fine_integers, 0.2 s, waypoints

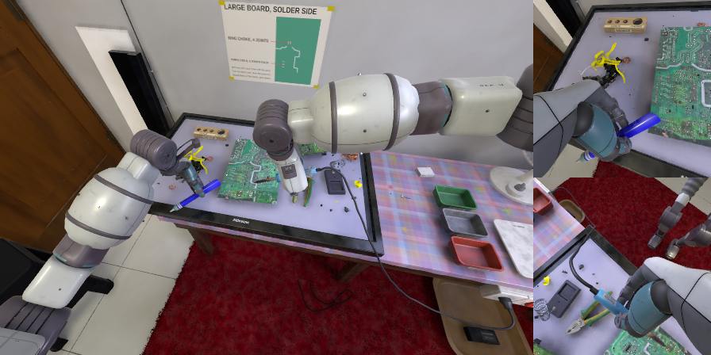R 651 -96 799, 65 -17 -74, -76 -18 -62, 13, tips 19 42 153, 29 75 154, 5 76 155. L 668 240 691, -28 -36 -89, -80 -43 42, 18, tips 21 -38 153, 30 -77 155, 6 -77 155. Base. Head 0 52. Camera 230 -2 1315, 62 0 -78, 0 -100 0
65130,-9610,79894,-19948,17691,-9153,1272,1906,4199,15258,2868,7464,15402,537,7559,15467,66754,23967,69054,23187,-13296,-963,1843,2135,-3823,15329,3034,-7673,15455,597,-7739,15469,0,0,0,-11,9018

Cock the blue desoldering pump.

59578,-9505,78038,-19525,18048,-8854,0,2202,7107,14151,2890,5536,14693,677,6536,15043,64859,22273,69272,22923,-11532,-932,391,2238,-5025,15008,2995,-6961,15253,622,-7393,15300,17,13,1,-9,9018
